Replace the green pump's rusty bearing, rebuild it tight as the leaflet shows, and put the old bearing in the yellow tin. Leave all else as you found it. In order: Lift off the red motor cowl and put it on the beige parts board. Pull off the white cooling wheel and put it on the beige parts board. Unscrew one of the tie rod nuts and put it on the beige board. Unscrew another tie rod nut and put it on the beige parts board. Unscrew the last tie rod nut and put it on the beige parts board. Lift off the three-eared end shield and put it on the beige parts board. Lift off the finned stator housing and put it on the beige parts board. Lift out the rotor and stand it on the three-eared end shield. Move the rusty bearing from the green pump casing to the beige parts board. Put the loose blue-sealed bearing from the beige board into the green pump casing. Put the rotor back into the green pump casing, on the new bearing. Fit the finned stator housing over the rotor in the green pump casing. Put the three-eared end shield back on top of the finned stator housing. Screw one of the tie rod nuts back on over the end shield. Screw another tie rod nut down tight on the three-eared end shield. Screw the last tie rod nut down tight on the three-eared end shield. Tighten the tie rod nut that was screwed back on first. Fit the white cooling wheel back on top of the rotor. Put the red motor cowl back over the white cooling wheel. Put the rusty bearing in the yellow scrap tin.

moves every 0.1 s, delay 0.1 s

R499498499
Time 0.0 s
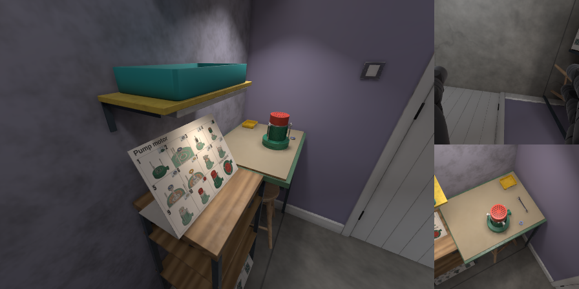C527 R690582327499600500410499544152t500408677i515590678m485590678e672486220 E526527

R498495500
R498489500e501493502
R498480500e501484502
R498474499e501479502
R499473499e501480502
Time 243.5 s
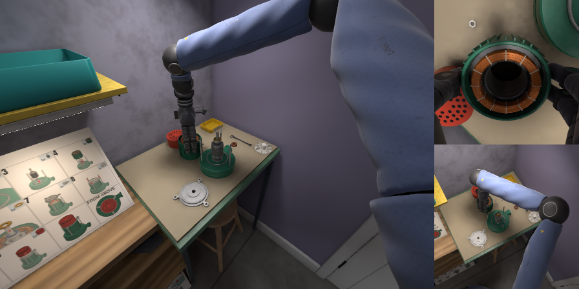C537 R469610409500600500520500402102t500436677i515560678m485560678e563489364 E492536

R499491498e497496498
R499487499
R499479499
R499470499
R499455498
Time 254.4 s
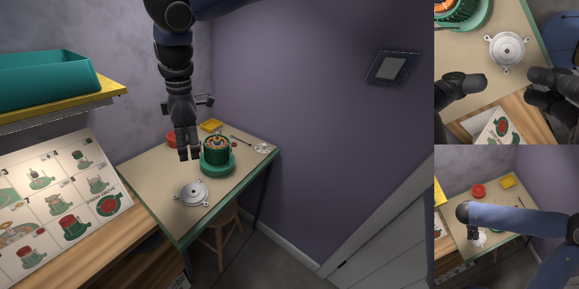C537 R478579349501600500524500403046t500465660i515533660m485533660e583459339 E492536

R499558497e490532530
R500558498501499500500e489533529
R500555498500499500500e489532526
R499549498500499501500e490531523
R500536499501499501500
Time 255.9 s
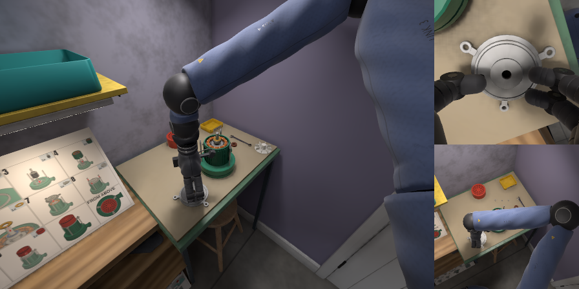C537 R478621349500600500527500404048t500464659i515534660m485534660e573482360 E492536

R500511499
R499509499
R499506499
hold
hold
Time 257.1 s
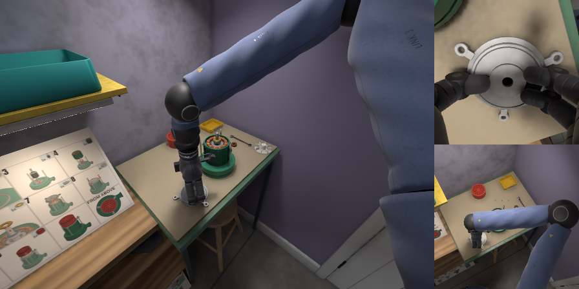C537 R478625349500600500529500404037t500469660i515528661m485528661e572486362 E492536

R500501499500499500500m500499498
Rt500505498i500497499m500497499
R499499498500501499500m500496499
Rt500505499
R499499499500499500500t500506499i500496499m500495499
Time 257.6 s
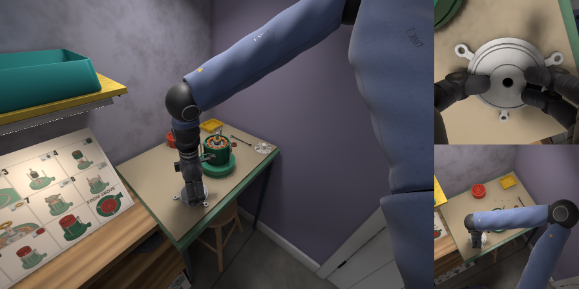C537 R479626349500600500528500404037t500469658i515529660m485529660e571485361 E492536

R499498499t500506498
R500496499500501500500
R499494499500502500500t500507498i500494498m500494498
R499491499
R499487499t500508497i500493497m500493497
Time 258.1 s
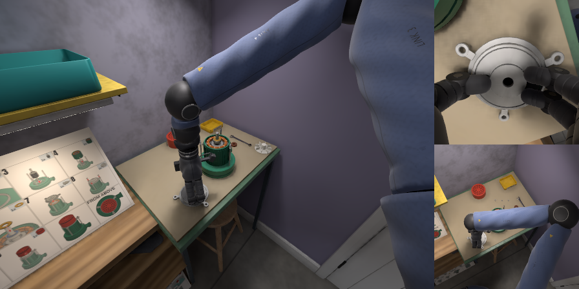C537 R479625349500600500527500404037t500470659i515529660m485529661e572485361 E492536

R499481499
R499471499
R499462499t500510496i500492497m500492497e510478484
R499452499e512472479
R500446501e515472477
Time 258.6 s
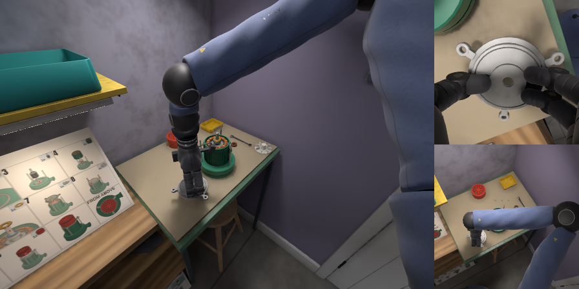C537 R479613349500600500527500404037t500470660i515529660m485529660e576478356 E492536

R504445508t500511494i500491496m500491496e519475476
R508448517e521479477
R514457528500499499500e522485481
R520466537t500512494i500490496m500489496e522491486
R524475543e521496490
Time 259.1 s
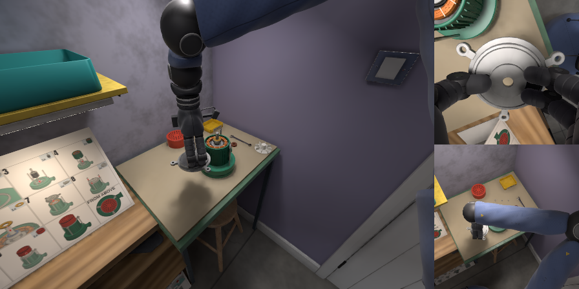C536 R483586357500600500528500404036t500470660i515529660m485529660e586465344 E492536

R526481545t500513493i500489495e518498493
R526485546e514500495
R525487545e511500497
R519494535e507503500
R513502523e503505503
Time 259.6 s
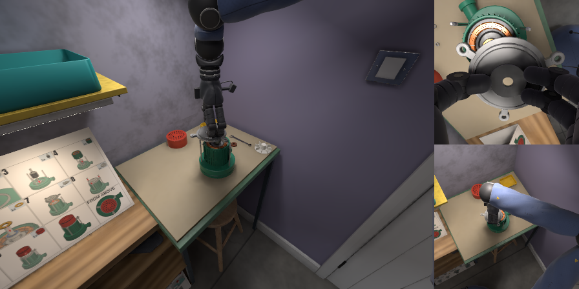C537 R496576380500600499528499404036t500470660i515529660m485529660e595464339 E492536

R506510511e501507506
R501513503e501507507
R499512499e500507506
R499508499
R499503498
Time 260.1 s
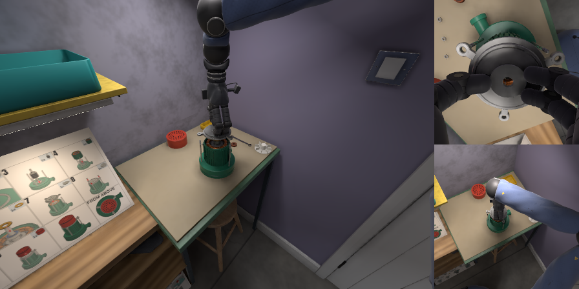C537 R500581387500600499528499404036t500470660i515529660m485529660e596466342 E492536

hold
hold
R499498499
R499498499500499500500
R499499500501498501500
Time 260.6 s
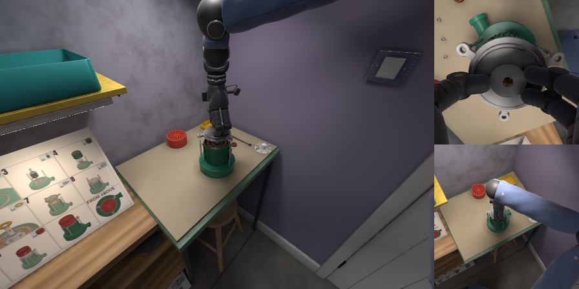C537 R500582387500600500528500404036t500470660i515529660m485529660e596467342 E492536

R499500500502496501500
R500500499501497501500
R499501499
R499502499
R499503499
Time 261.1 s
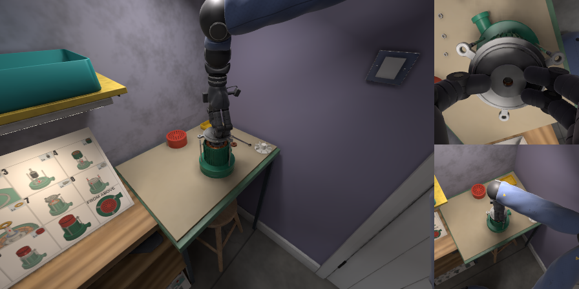C537 R500584387499600501532501405036t500470660i515529660m485529660e597468342 E492536

R499503498
R499503498
R499502499
R499503499
R499503499
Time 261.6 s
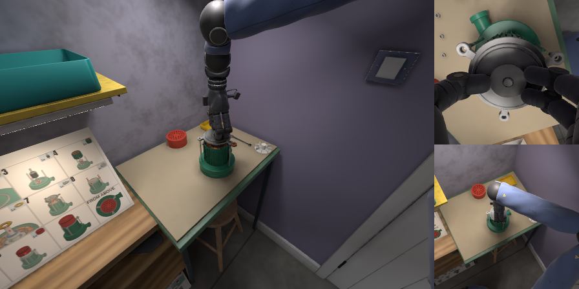C537 R500586387499600501532501405036t500470660i515529660m485529660e597469343 E492536

R500503499
R499503499
R499503498
R499503498
R499503498
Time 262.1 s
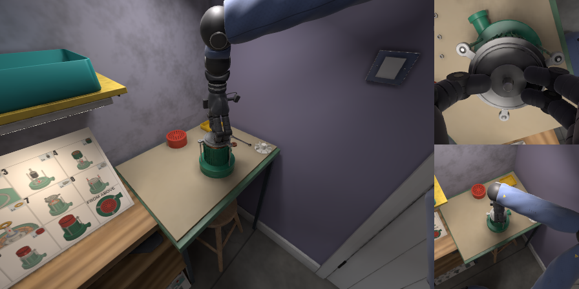C537 R500589387499600501532501405036t500470660i515529660m485529661e597470345 E492536

R499504499
R499504499
R499503499
R499502498
R499498499
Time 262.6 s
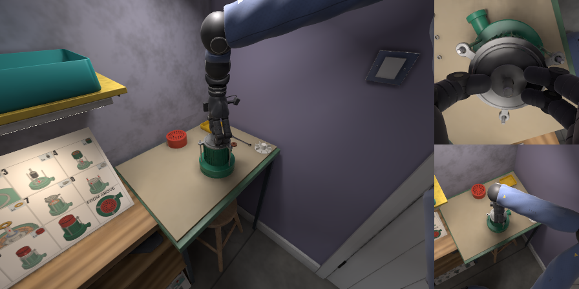C537 R500591387499600501532501405036t500470659i515529660m485529661e597472346 E492536

hold
R499498499
hold
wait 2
R499499499500499500500t500510496i500492497m500492497
R499499499500498500500t500503499i500498499m500498499
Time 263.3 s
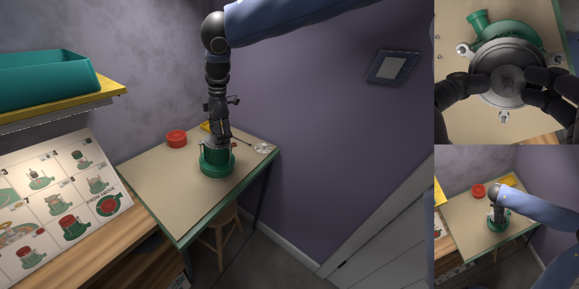C537 R500591387499600501532501405036t500470659i515529660m485529661e597472346 E492536

Rt500499500i500501500m500501500
R499498499500501500500t500497500i500502500m500503500
R499497499t500496500i500504500m500504500
R499494499t500494500i500505500m500505500
R499489498
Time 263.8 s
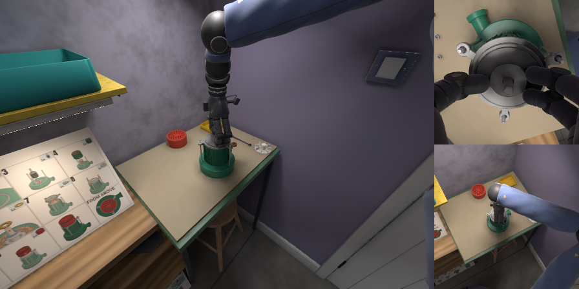C537 R500591387498600501532501405042t500467659i515532660m485532661e597472346 E492536

R499486498
R500490499
R500496499
hold
hold
R499485499500498499500t500508499i500492499m500492499
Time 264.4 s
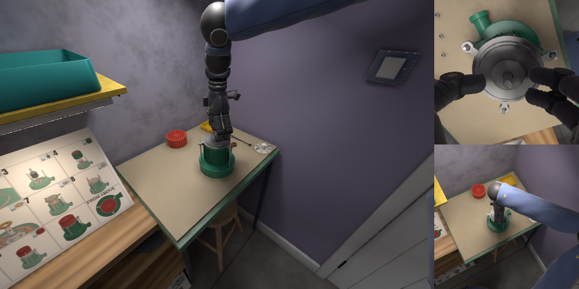C537 R500587387498600501532501405049t500464659i515535660m485535661e598470344 E492536

R499474503500494499500t500512499i500488499m500488499
R500477522500489500500i500488500e491490495
R502490542500486500500t500511500i500488500m500488500e484497503
R503503553500486499500t500499500i500500499m500499500e479505512
R503513555501487499500t500502498i500498498m500497498e477511517
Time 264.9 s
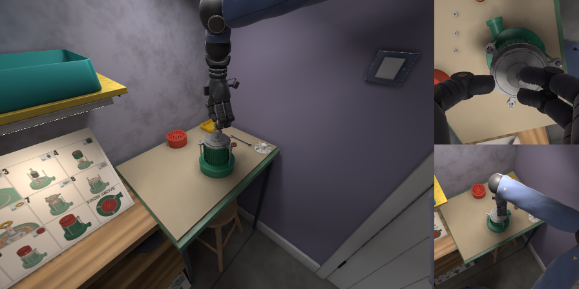C536 R500579397499600500545501411024t500476658i515522660m485523660e594466343 E492536

R503519554501487499500t500501500i500497500m500497500e477514519
R503522551501487500500i500496501e481524524
R503529545501487500500t500503501i500497501e487533528
R503539537502486500500t500503499i500499499m500498499e489536528
R501548525502486499500t500507497i500495498m500495498e496542528
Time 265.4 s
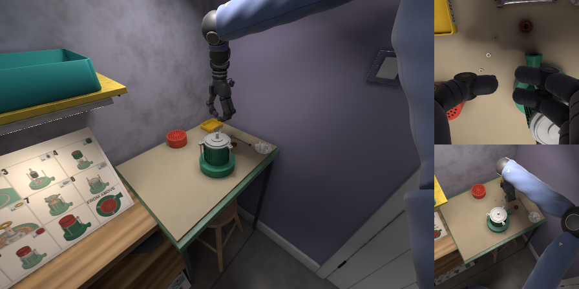C537 R503590425499600499566500425017t500479658i515518660m485518660e583476353 E492536

R500553513501487499500t500500499i500499500m500499500e500542525
R500554504501488500500t500503499i500496499m500497499e502538520
R499549500501490500500t500498502i500502501m500502501e507540518
R499536498501492500500i500502501m500502501e507534515
R499524498501495500500
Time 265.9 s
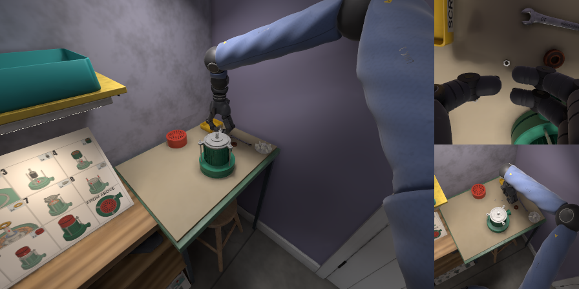C537 R503617432500600499582499442010t500483657i515515659m485515659e582496365 E492536

R499510498
R499503498
hold
hold
R500501498500497500500
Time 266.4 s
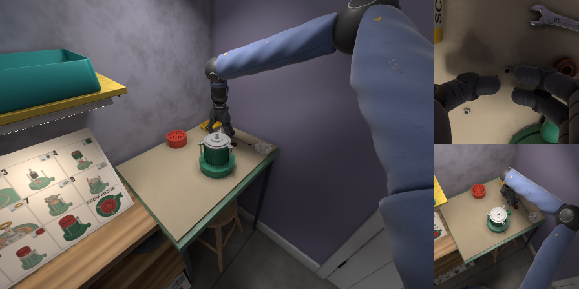C537 R503624432500600500584500446014t500481658i515517660m485517660e583501367 E492536

R500503498500494500500
R499505498500491500500
R499506498500490500500
R499506499500492500500
R499506499
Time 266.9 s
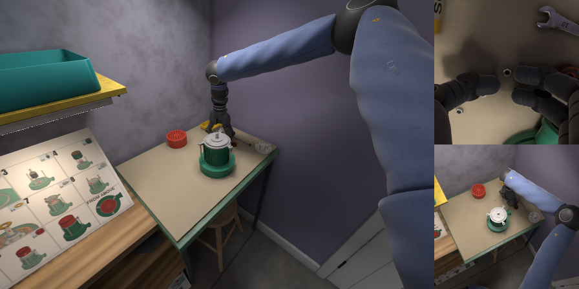C537 R503627432500600500590500456014t500481658i515517660m485517660e582501367 E492536

R500504499
R500502499501499500500
hold
R499501499500500500500t500500501
Ri500500501
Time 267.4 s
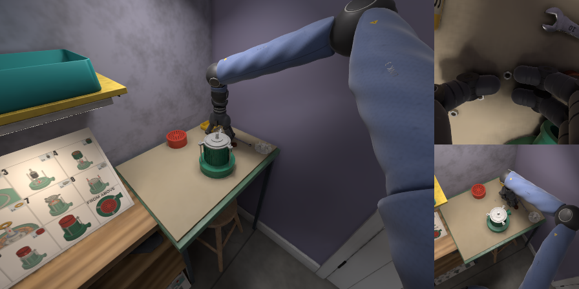C537 R503629432500600500592500460013t500481658i515517660m485517659e582502368 E492536

Rm500501501
Rt500504501i500496501m500497501
R500502499500499500500i500495500m500496500
R500502499500498500500t500505500m500495500e502509503
Rt500504500i500495500m500495500e504515505
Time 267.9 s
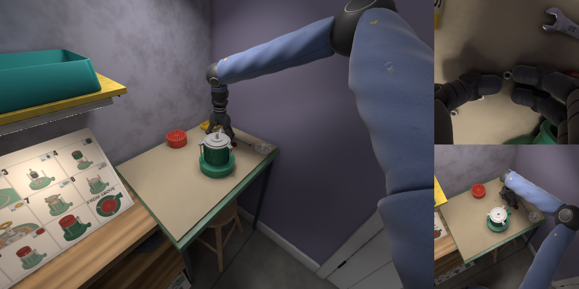C537 R503628432500600500592500461008t500484659i515515660m485515660e582502368 E492536

R500502499500501500500i500495500m500495500
R500502498500501500500t500503500i500495500m500495500e502510504
R500502498500499499500t500499500i500500501m500495500e500508503
R500502498500500499500t500500499i500499500m500501500e500506502
R499502498500502500500t500502499i500498499m500500499
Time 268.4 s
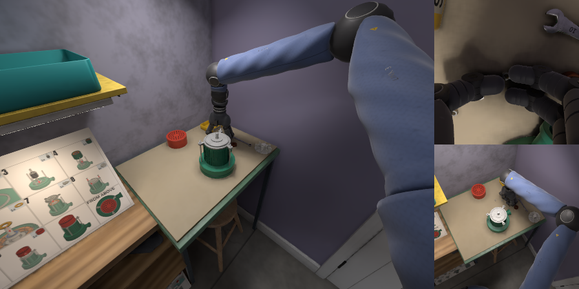C537 R503628432500600500592500461001t500486658i515511660m485508660e584505369 E492536

R499501499t500504498i500498499
R499499499t500503499
R500497498t500503499i500497499m500499500
R500491498500499500500
R499476499500494500500
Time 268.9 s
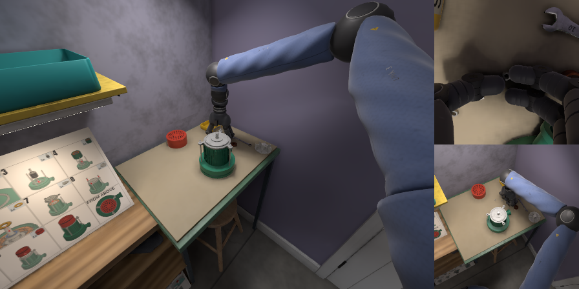C537 R503628432500600500592500460001t500486658i515512660m485509659e585505368 E492536

R499459500500488500500
R499446499500484500500
R500439496500481500500e494462483
R501438488499478499500e497461480
R504442478499476499500e504463478
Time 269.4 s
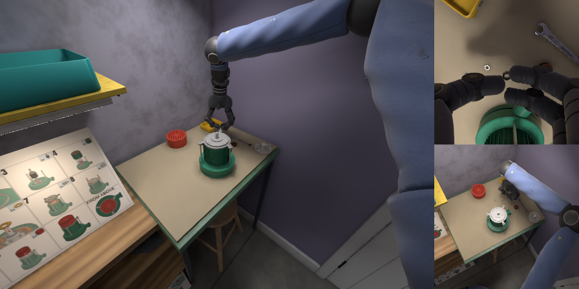C537 R503603431499600501599501486001t500487658i515512660m485508659e584491362 E492536

R507454464499475499500e515468476
R509466451500475500500t500503498i500495498e524472474
R511478442499477500500
R512485438499479500500
R511490437499480499500
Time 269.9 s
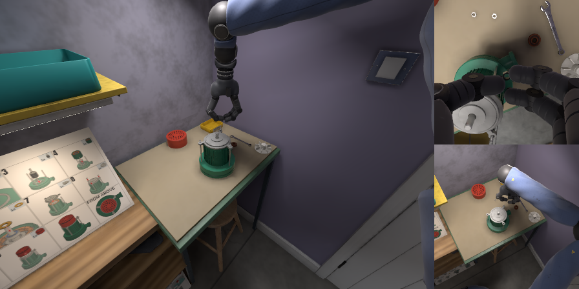C537 R508584408499600501595500530001t500487658i515512660m485508659e595474348 E492536

R510490437498479499500e528488478
R511492437498479499500e528490477
R511497440498479500500e527494480
R507509456498481500500
R503518476498485500500
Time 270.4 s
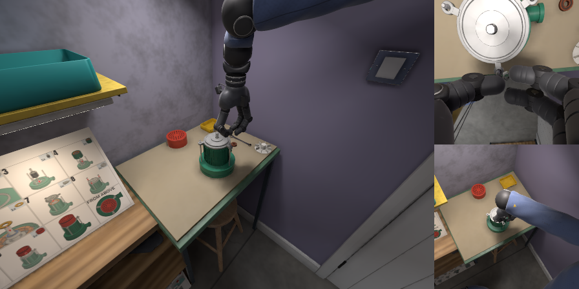C536 R514581376500600502576499564001t500487658i515512660m485508659e611467335 E492536

R500517490498492500500
R499509497
R499503498
R500501498
hold
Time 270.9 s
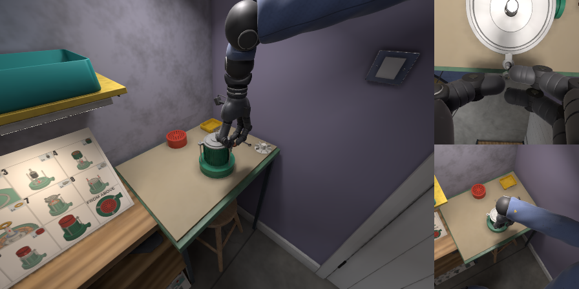C537 R515588372500600500569500572001t500487658i515512660m485508659e613470336 E492536

hold
hold
R496501501
R494502503
R495502503
R498501501
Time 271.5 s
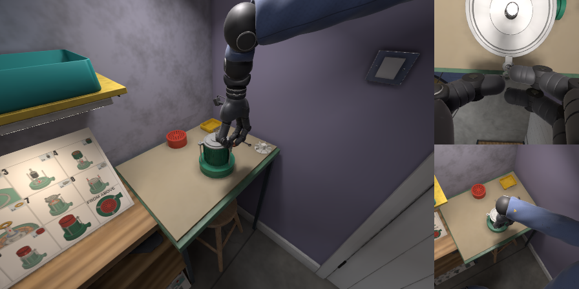C537 R514588373500600500570500572001t500487658i515512660m485508659e612470337 E492536

R499500499
R499500499
R499500499
hold
hold
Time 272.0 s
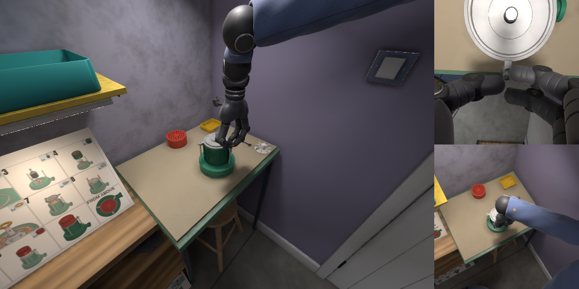C537 R513589374500600500570501572001t500487658i515512660m485508659e612471338 E492536

hold
R499500499
R499501499
hold
hold
hold
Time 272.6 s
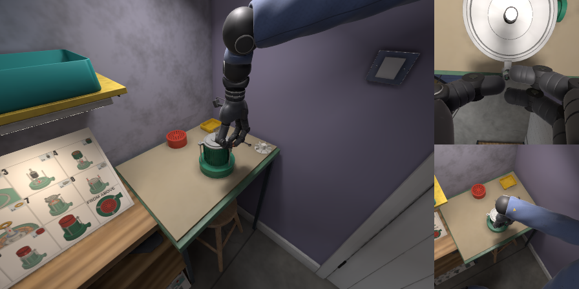C537 R513590374500600500570500572001t500487658i515512660m485508659e612471338 E492536

R500499498
hold
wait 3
R499499499
R499500499
Rt500503500i500494497m500499500
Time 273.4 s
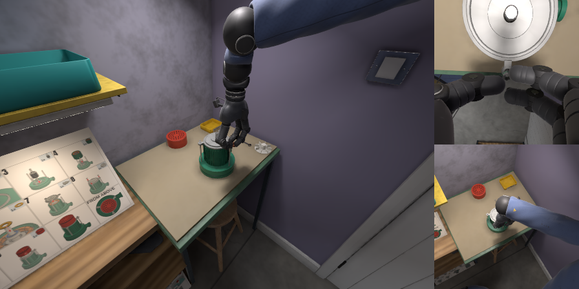C537 R514590374500600500570500572001t500487658i515512661m485508659e612471338 E492536

hold
hold
hold
hold
Rt500504498m500499500
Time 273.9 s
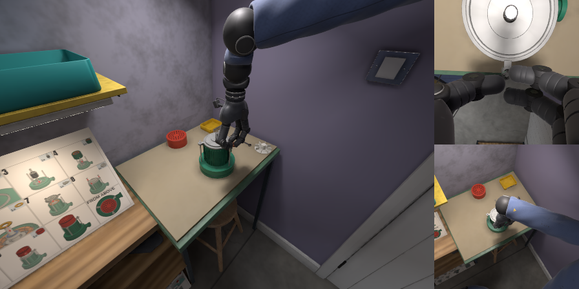C537 R514590374500600500570500572000t500487660i515511660m485507659e612471338 E492536

hold
hold
hold
R499499499
hold
hold
R499499499
hold
hold
R499500499
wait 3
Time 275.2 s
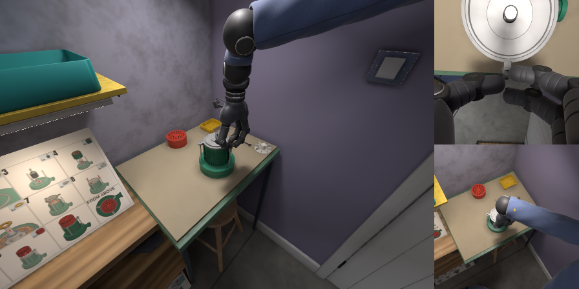C537 R514591374500600500570500572000t500487660i515511660m485506659e612472339 E492536

hold
R499500499
hold
hold
hold
R499499498
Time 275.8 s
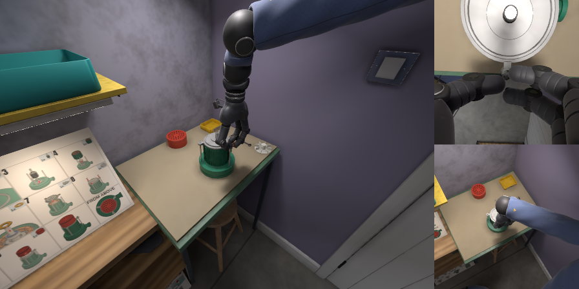C537 R514591374500600500570500572000t500487660i515511660m485506659e612472339 E492536

hold
R499500498
R499501498
hold
R499499499
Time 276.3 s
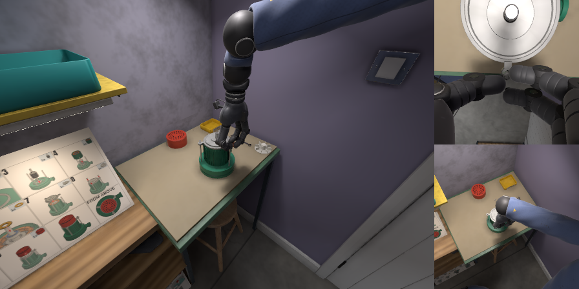C537 R514592374500600500570500572000t500487660i515512661m485506659e612472339 E492536

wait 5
R498499498500520499500t500505497
R497499497500540499500t500507495i500492496m500498498
R496499497501548500500e502508505
R496498498501548500500i500491496m500497499e502506504
R496498498500548500500e501507505
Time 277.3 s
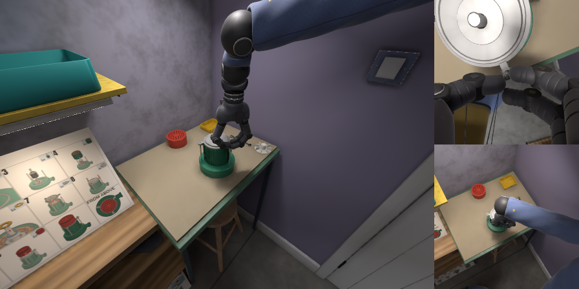C537 R513592373500600500597500524000t500487660i515512661m485505657e612474341 E492536

R496499499500549500500e501508506
R496499499500549500500e501509506
R496499500500548500500e501509506
R496499500500548500500e501509506
R497499501500548500500e502509506
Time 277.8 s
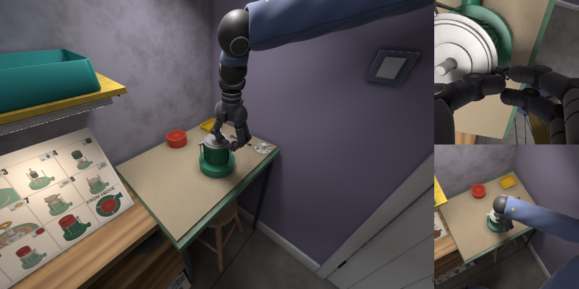C537 R511591374500600500579500438000t500487659i515512661m485503658e611477343 E492536

R497498501500548500500
R498498502501549500500e502509506
R499499502501549500500
R499499502500548500500e502508504
R500499502500548500500
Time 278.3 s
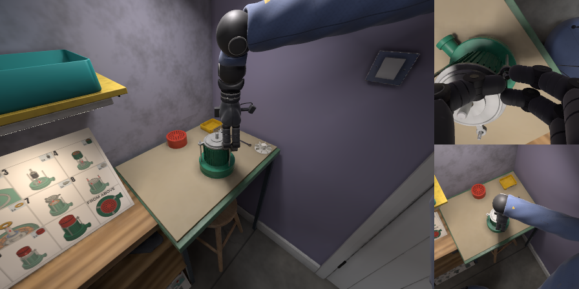C537 R510592375500600500500500400000t500487659i515512661m485503658e612481346 E492536

R500499502500549500500
R501499501500549500500e504508504
R501499501500548500500
R502499501500547499500
R502499500500547500500e504508502
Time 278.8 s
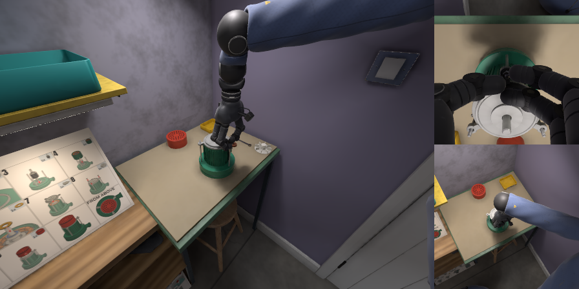C537 R511592377500600500421500438000t500487659i515512661m485503658e613485348 E492536

R502499500500546500500e502494494
R503499499501546500500e501490493
R503499499501547500500t500507496i500490495
R503499498500547500500e507506501
R503499498500547500500
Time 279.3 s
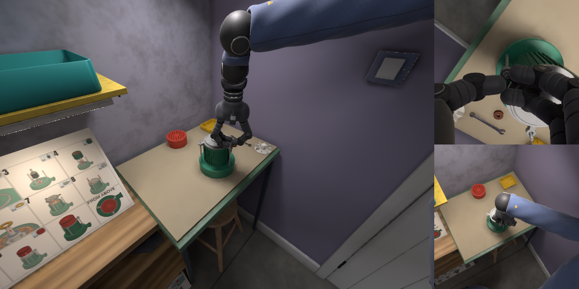C537 R513592377500600500402500521000t500488659i515512662m485503658e614484347 E492536

R502499497500548500500e506508501
R502499497500548501500
R501499497500542501500e506507501
R501499498500525500500
hold
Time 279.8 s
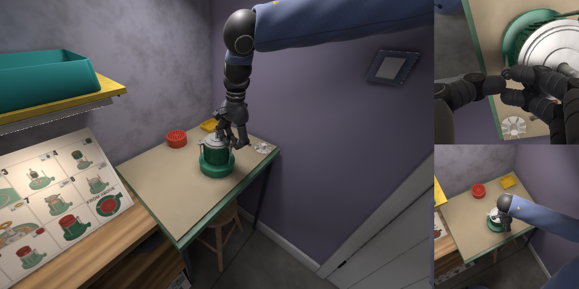C537 R514592376499600500449499586000t500488659i515512662m485503658e617487347 E492536

hold
Rt500506497e500498498
R500498499500497500500t500503499i500495498e498490494
R499498498501483500500t500499500i500501500e497484491
R499498497501468500500t500498500i500502500m500502500
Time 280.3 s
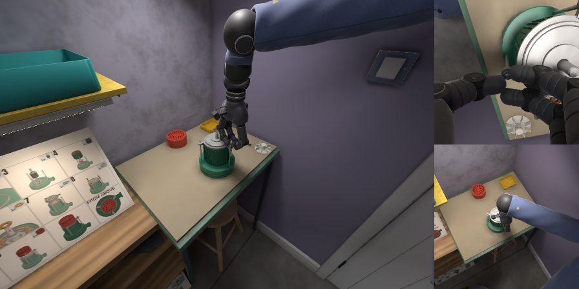C537 R514592376499600500447499585000t500488660i515512662m485503658e617485346 E492536

R499498495500460499500t500496500i500503500m500504500e499493496
R500499495500456499500t500495500i500503499m500505500e499495496
R500498496500453500500t500495499i500504498m500510501e500495496
R500498497500453500500i500502499m500509502e501495496
R499499497501453500500i500500499m500507502
